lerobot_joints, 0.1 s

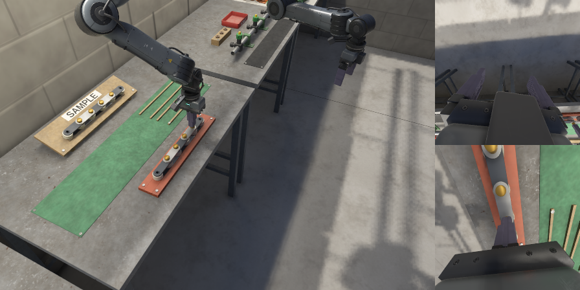R joints 0 68 -62 115 -37 -43 0, 167 -328 922, 0 0 -100, -96 -27 0, 0. L joints 17 -2 -7 84 0 -101 7, 526 185 1041, 0 0 -100, 0 -100 0, 94. Torso joints 685. Base. Camera 832 -975 1726, -45 54 -71, 76 65 2
{"right_j1.pos": -0.1, "right_j2.pos": 68.1, "right_j3.pos": -61.8, "right_j4.pos": 114.6, "right_j5.pos": -36.9, "right_j6.pos": -42.9, "right_j7.pos": 0.3, "right_grip.pos": 0, "left_j1.pos": 16.9, "left_j2.pos": -2.1, "left_j3.pos": -6.9, "left_j4.pos": 83.8, "left_j5.pos": 0.0, "left_j6.pos": -100.8, "left_j7.pos": 7.1, "left_grip.pos": 100, "t1.pos": 684.9, "forward.pos": 0.0, "left.pos": 0.0, "turn_left.pos": 0.0}

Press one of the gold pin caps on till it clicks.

{"right_j1.pos": 0.5, "right_j2.pos": 66.5, "right_j3.pos": -63.0, "right_j4.pos": 111.9, "right_j5.pos": -35.3, "right_j6.pos": -42.3, "right_j7.pos": -1.5, "right_grip.pos": 0, "left_j1.pos": 16.9, "left_j2.pos": -2.0, "left_j3.pos": -6.8, "left_j4.pos": 84.0, "left_j5.pos": 0.0, "left_j6.pos": -101.0, "left_j7.pos": 7.0, "left_grip.pos": 100, "t1.pos": 684.2, "forward.pos": 0.1, "left.pos": 0.1, "turn_left.pos": 0.0}
